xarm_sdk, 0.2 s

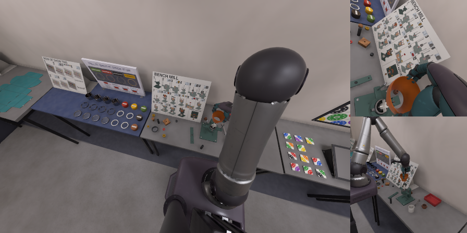R 452 6 1095, 1 2 -100, 69 72 2, 73, tips 15 3 124, 24 91 125, 6 91 125, -10 42 56, -22 41 51. Base. Camera 8 171 1716, 50 14 -85, 26 -97 0
arm.set_servo_cartesian([451.6, 5.5, 1094.6, 178.9, -0.1, 136.2])
arm.set_gripper_position(646)
arm.move_thumb(15.0, 2.8, 124.3)
arm.move_index(23.6, 90.8, 125.2)
arm.move_middle(5.9, 90.7, 125.1)
arm.move_ring(-9.9, 42.3, 56.0)
arm.move_little(-21.7, 41.4, 50.8)
base.move(0.0, 0.0, 0.0)

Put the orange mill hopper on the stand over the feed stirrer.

arm.set_servo_cartesian([453.4, 0.5, 1052.6, 178.9, 0.1, 136.1])
arm.set_gripper_position(518)
arm.move_thumb(15.1, 15.8, 124.9)
arm.move_index(23.6, 84.3, 126.0)
arm.move_middle(6.0, 85.3, 124.4)
arm.move_ring(-10.4, 41.8, 56.7)
arm.move_little(-21.3, 41.4, 50.7)
